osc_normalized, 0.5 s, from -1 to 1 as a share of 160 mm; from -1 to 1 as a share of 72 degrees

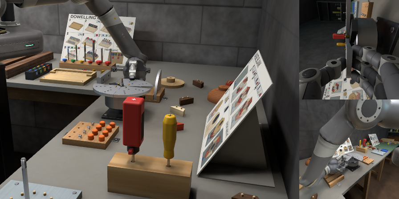R 413 366 106, 58 -81 -5, -1 6 -100, 4, tips 0 -15 176, 30 12 177, 0 12 178, -30 13 178. Camera 1241 -630 478, -57 76 -33, 80 61 3

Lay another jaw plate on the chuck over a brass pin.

[0.112, 0.040, 0.003, 0.000, 0.000, 0.000, 1.00, 0.000, -0.021, 0.008, 0.000, 0.006, 0.000, 0.000, 0.008, 0.001, 0.000, 0.007, 0.000]
